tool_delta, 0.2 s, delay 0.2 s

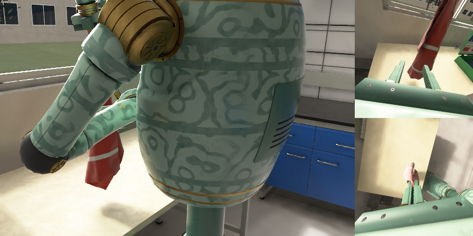R -267 94 1195, 17 96 21, 98 -14 -14, 3. L -221 299 1046, -55 40 73, 79 -1 61, 47. Base. Camera 684, 1 27 96, 100 -3 0

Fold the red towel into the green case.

R500500500500500500497 L514520527512499495492 B500500500
